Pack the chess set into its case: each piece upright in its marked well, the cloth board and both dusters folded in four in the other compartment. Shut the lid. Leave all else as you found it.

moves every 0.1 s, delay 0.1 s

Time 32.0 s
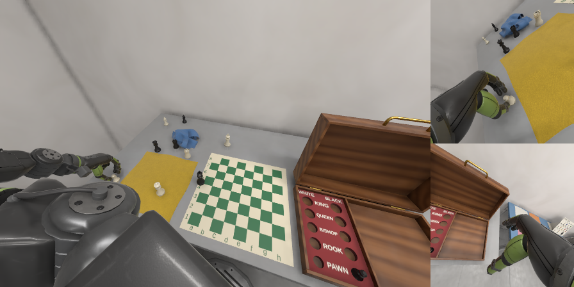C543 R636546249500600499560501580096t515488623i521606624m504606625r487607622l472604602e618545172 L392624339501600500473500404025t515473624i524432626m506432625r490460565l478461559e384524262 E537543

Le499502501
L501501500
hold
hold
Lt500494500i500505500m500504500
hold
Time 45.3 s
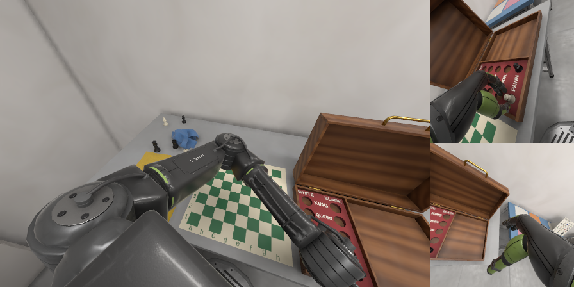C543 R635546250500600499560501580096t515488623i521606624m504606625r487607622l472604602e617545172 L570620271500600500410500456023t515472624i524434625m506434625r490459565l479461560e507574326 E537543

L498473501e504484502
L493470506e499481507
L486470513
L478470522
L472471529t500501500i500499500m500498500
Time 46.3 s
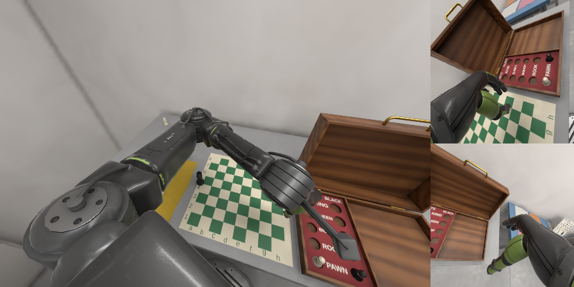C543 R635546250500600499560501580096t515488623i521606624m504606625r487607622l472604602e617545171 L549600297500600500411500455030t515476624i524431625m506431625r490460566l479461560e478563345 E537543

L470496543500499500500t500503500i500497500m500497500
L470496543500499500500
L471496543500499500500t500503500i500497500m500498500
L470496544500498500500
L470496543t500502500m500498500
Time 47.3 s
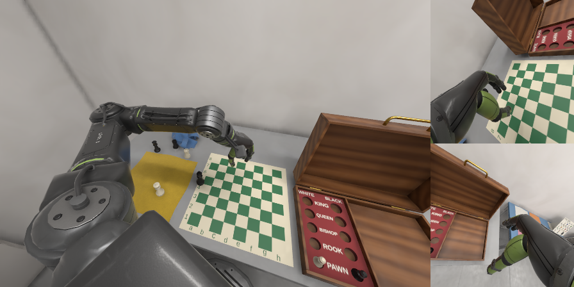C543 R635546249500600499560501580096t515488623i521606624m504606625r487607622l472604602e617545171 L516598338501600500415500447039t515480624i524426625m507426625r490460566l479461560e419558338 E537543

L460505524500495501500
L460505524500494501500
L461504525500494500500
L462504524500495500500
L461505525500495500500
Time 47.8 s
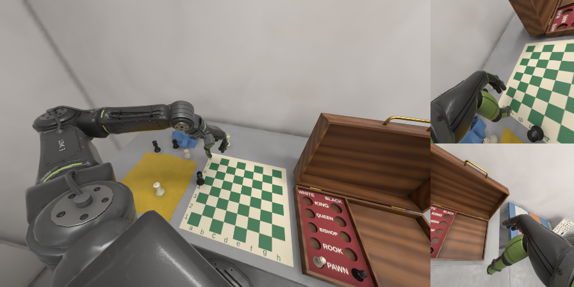C543 R636546249500600499560501580096t515488623i521606624m504606625r487607622l472604602e618545171 L495601352500600500421500439039t515480624i524426625m507426625r490460566l479461560e400554323 E537543

L461505524500495500500
L461505525501495500500
L461505525500495500500
L461505524500494500500
L461505524500494500500
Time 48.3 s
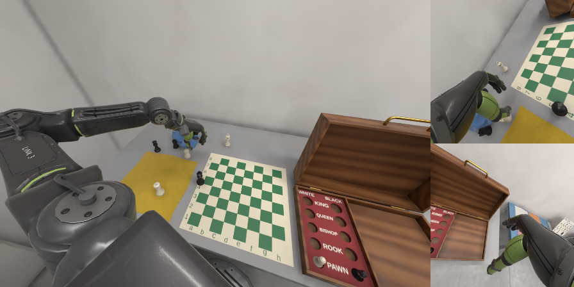C543 R636546249500600499560501580096t515488623i521606624m504606625r487607622l472604602e618545171 L474604365501600500427500432039t515480624i524426625m507426625r490460566l479461560e391549311 E537543

L464506523500495501500
L476513516
L489521507500499500500
L497521501
L500515500
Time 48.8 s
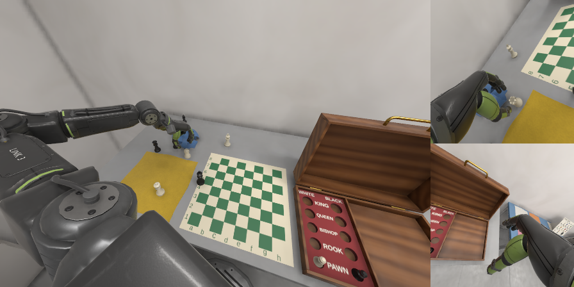C543 R636546249500600499560501580096t515488623i521606624m504606625r487607622l472604602e618545171 L463612372500600499430500428039t515480624i524426625m507426625r490460566l479461560e389547308 E537543

L501507500
L501502499
hold
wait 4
L501499501
hold
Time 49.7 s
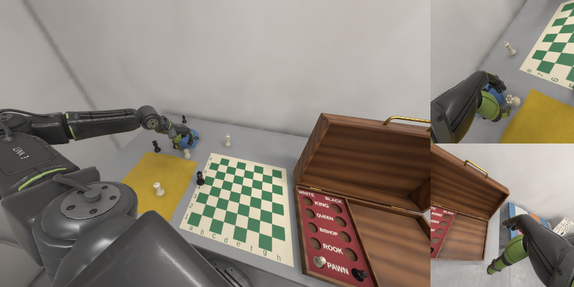C543 R636546249500600499560501580096t515488623i521606624m504606625r487607622l472604602e618545171 L464614372500600500430500428039t515480624i524426625m507426625r490460566l479461560e389547309 E537543

L501500500
hold
hold
L501501499m500501500
L501504498t500499500m500500501
L501508497t500495500i500502500m500502500r500500499l500500499
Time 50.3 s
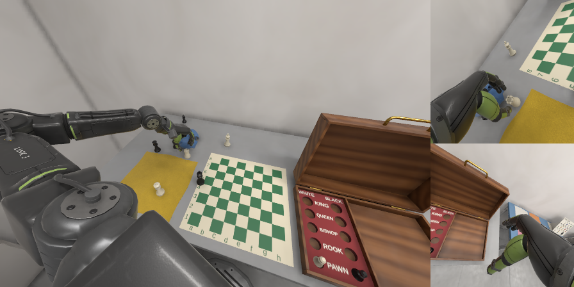C543 R636546249500600499560501580096t515488623i521606624m504606625r487607622l472604602e618545171 L464615372500600500430500428039t515480624i524426625m507426625r490460566l479461560e390547309 E537543

L501511497t500499500i500500501m499500500r499500500l501500500
L500512499i500501500m500501500r500500501
L500511500i500500499r500500501
L500509500i500500499
L500507500i500499500
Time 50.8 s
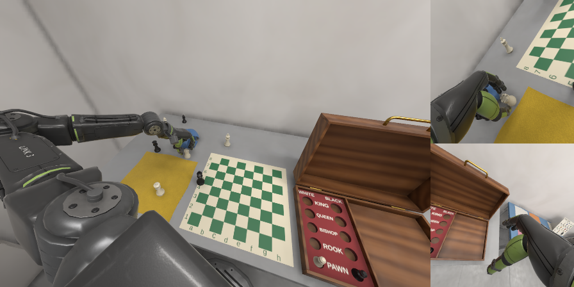C543 R636546249500600499560501580096t515488623i521606624m504606625r487607622l472604602e618545171 L464621371500600500430500428037t515479624i524428625m506427625r490460566l479461560e390548310 E537543

hold
hold
hold
Lt500496500i500504500m500505500
hold
Lt500496500i500504500m500505500
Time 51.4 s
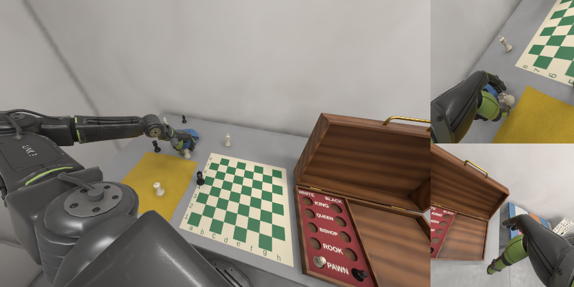C543 R636546249500600499560501580096t515488623i521606624m504606625r487607622l472604602e618545171 L464622371500600500430500428033t515477624i524429625m507430625r490460566l479461560e391548311 E537543

Lt500496500i500504500m500505500
Li500504500m500505500
Lt500496500i500504500m500505500
Lt500496500i500504500m500506500
Lt500501500i500504500m500501499
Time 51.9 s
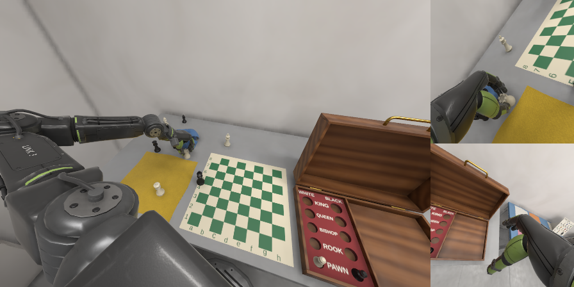C543 R636546249500600499560501580096t515488623i521606624m504606625r487607622l472604602e618545171 L464622371500600500430500428021t515472624i524435625m507437626r490460566l479461560e391548311 E537543

Li500504500m500500499
Li500504500
Li500504500
hold
Lt500494499i499501499m500502499r500500499l500500499
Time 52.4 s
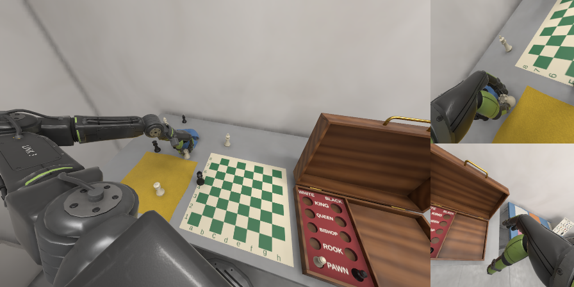C543 R636546249500600499560501580096t515488623i521606624m504606625r487607622l472604602e618545171 L464622371500600500430500428020t515474624i524440626m507437625r490460566l479461560e391548311 E537543

Lr500500497l500500498
Ll500500497
Lt501495499i500503500r500500497
Lt501495499m500502500r500500497l500499498
Lt501494499i500504499m500503499l500499498
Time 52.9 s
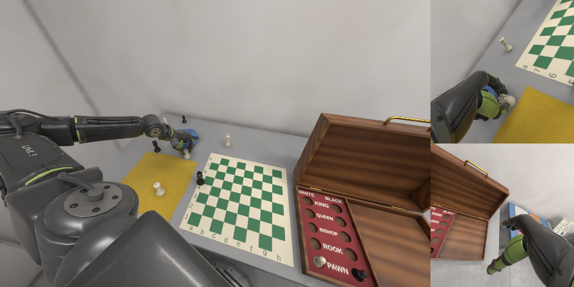C543 R636546249500600499560501580096t515488623i521606624m504606625r487607622l472604602e618545171 L464622371500600500430500428019t515472624i524439626m507438625r490460563l479461557e391548311 E537543

Lr500499498l500499498
L500496500r500499498l500499498
L500491499
L500483499e497500495
L500475500r500499499e495502493
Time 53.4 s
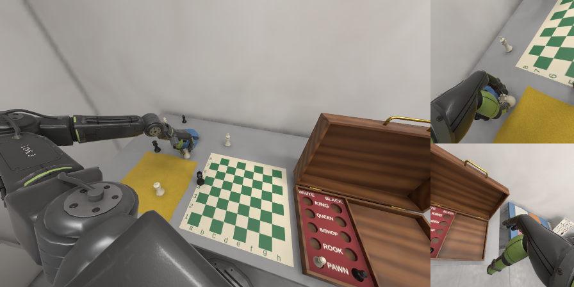C543 R636546249500600499560501580096t515488623i521606624m504606625r487607622l472604602e618545171 L464620371500600500430500428018t515472624i524440625m507438625r490459560l478459554e390548309 E537543

L501471500e497499494
L502471499e498497496
L510471495500502500500e500501500
L524468490500505500500
L534470485500507500500
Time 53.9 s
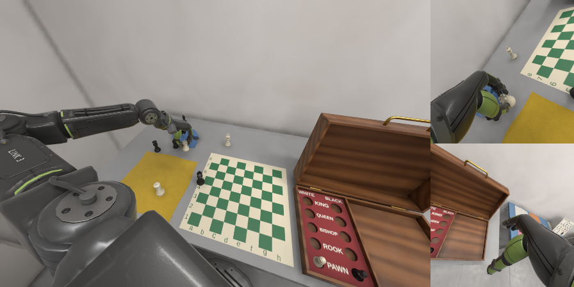C543 R636546249500600499560501580096t515488623i521606624m504606625r487607622l472604602e618545171 L467605370501600500429500430018t515472624i524440625m507438625r490458559l478459554e390548309 E537543

L539475481500507500500
L541482479500507500500
L542491475500507500500
L543497473500507500500
L543500472500507500500
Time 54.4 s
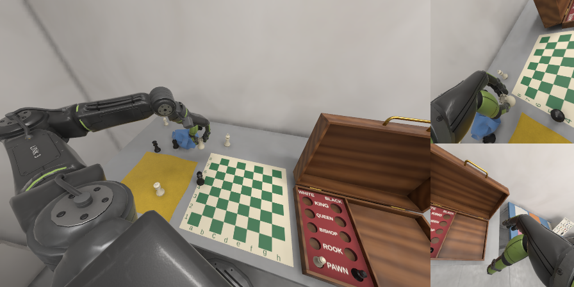C543 R636546249500600499560501580096t515488623i521606624m504606625r487607622l472604602e618545171 L488596358500600500420500440018t515472624i524440625m507438625r490458559l478459554e398552321 E537543

L543500472500507500500
L543499472499507500500
L543499472499507500500e536508529
L543499472500507499500e541506527
L542499472501507499500e544506525
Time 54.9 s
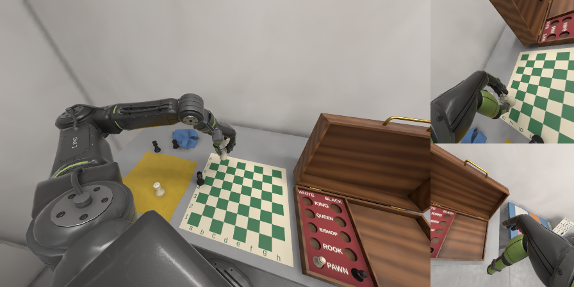C543 R635546249500600499560501580096t515488623i521606624m504606625r487607622l472604602e618545171 L512596343500600500413500451018t515472624i524440625m507438625r490458559l478459554e417557336 E537543

Re500500500 L542499472500507500500
L541499471500506500500
L539500471500505499500
L533503471500504499500
L528503470
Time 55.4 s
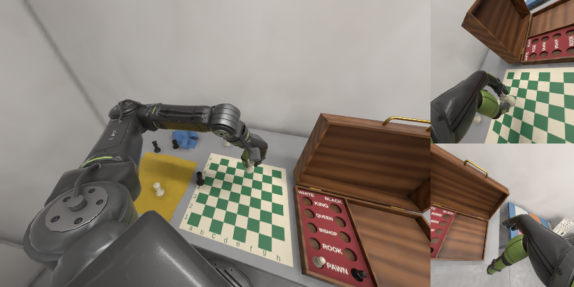C543 R635546249500600499560501580096t515488623i521606624m504606625r487607622l472604602e617545171 L533596328500600500408500460018t515472624i524440625m507438625r490458559l478459554e442560346 E537543

L525504470500501500500
L524504470500501500500
L524504470
L524505469
L524505469500501499500
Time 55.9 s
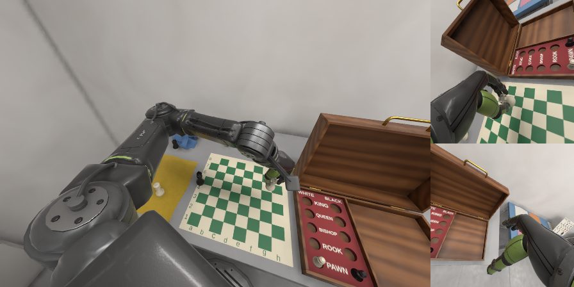C543 R635546249500600499560501580096t515488623i521606624m504606625r487607622l472604602e617545171 L548599312500600500407500462018t515472624i524440625m507438625r490458559l478459554e465563347 E537543

L523504470
L523504470500501500500
L524504470500501500500
L524505470e540499486
L524505470500501499500e538499484
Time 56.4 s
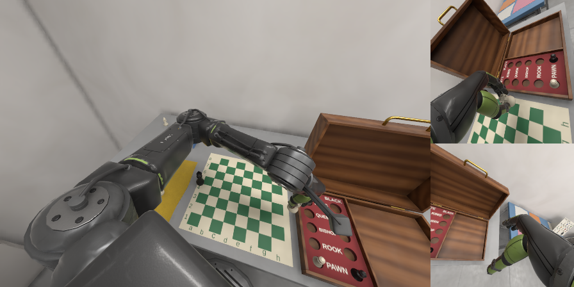C543 R635546249500600499560501580096t515488623i521606624m504606625r487607622l472604602e617545171 L561602295500600500407500464018t515472624i524440625m507438625r490458559l478459554e487565341 E537543

L524504470
L524504470500501500500
L519507475500501500500
L511513484
L504518493
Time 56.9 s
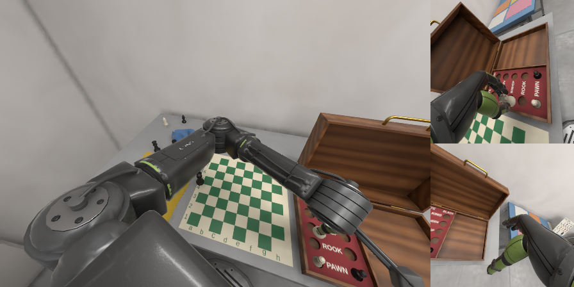C543 R635546250500600499560501580096t515488623i521606624m504606625r487607622l472604602e617545172 L573606281499600500406499465018t515472624i524440625m507438625r490458559l478459554e502568332 E537543

L500520498
L499518500
L499515500
L499509500
hold
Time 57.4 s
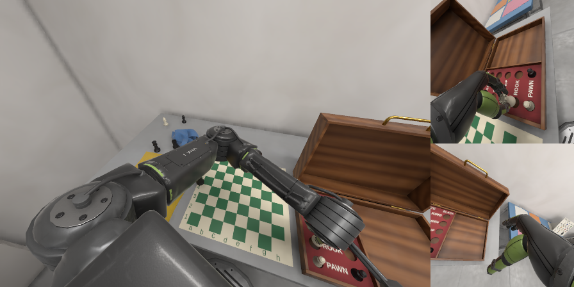C543 R635546250500600499560501580096t515488623i521606624m504606625r487607622l472604602e617545172 L574615280500600500406500465018t515472624i524440625m507438625r490458559l478459554e502573331 E537543

hold
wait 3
L498499499
hold
L498499500
hold
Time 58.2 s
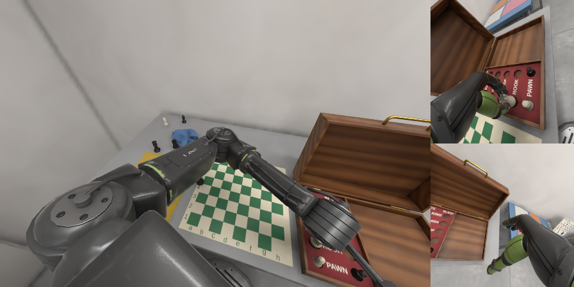C543 R635546250500600499560501580096t515488623i521606624m504606625r487607622l472604602e617545172 L574616280500600500406500465018t515472624i524440625m507438625r490458559l478459554e501573331 E537543

hold
L499500499
L499502499
L499504499
L499506499
L499507499
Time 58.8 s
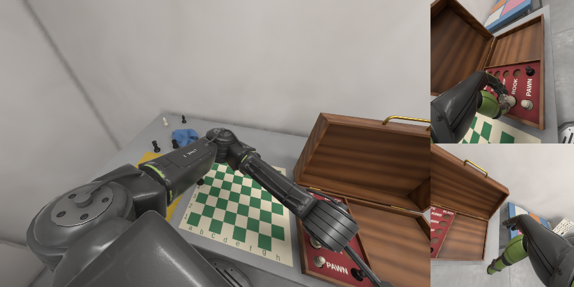C543 R635546250500600499560501580096t515488623i521606624m504606625r487607622l472604602e617545172 L574618280500600500406500465018t515472624i524440625m507438625r490458559l478459554e501574331 E537543

L499506499
L499505500
L499503500
L498501500
hold
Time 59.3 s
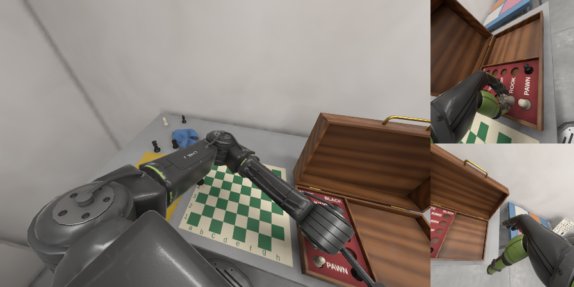C543 R635546250500600499560501580096t515488623i521606624m504606625r487607622l472604602e617545172 L574621279500600500406500465018t515472624i524440625m507438625r490458559l478459554e501576331 E537543

L499499500t502493499
hold
Lt501495499m499502500
Lt500499500i500501500m500501500
Lt499501500i500499500m500499500
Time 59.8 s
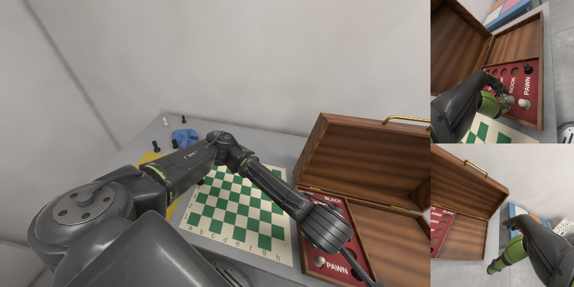C543 R635546250500600499560501580096t515488623i521606624m504606625r487607622l472604602e617545172 L574621280500600500406500465019t516472625i524440625m506438625r490458559l478459554e501576331 E537543

Lt499503500i500497500m501497500
Lt499505500i500495500m500495500
Lt500506500i500490500m500492500r500501503l500501502
Lt500503500r500502503l501502503
Lr500502503
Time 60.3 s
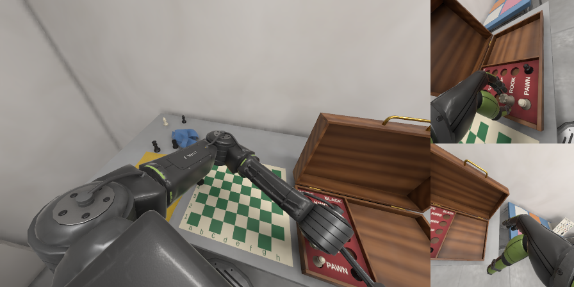C543 R635546250500600499560501580096t515488623i521606624m504606625r487607622l472604602e617545172 L574621280500600500406500465034t515478625i524430625m507430625r490460561l479461555e501576331 E537543

Lr500501503l501501503
Ll500500502
Lr500500502
Ll500500501
Lr500499501l500500501
Lr500499501
hold
L499498500
L499493500e502493501
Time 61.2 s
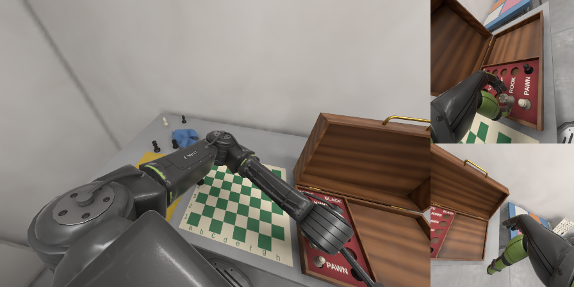C543 R635546250500600499560501580096t515488623i521606624m504606625r487607622l472604602e617545172 L574621280500600500406500465035t515478625i524428625m507429625r490460566l479461559e501576331 E537543

L498486500
L498479499
L498474500
L492471506
L485471514
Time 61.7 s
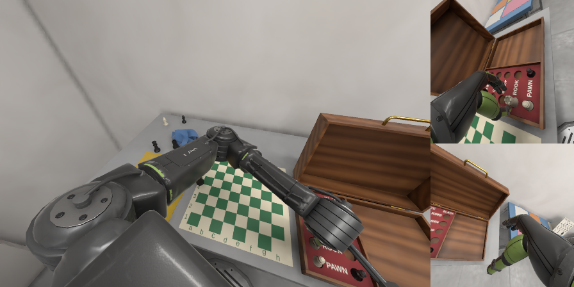C543 R635546250500600499560501580096t515488623i521606624m504606625r487607622l472604602e617545172 L573611280500600500406500465035t515478625i524428625m507429625r490460566l479461559e501570332 E537543

L476471522
L469474529e467483522
L466482535500498500500
L466490538500496500500m500499500
L467495540500494501500
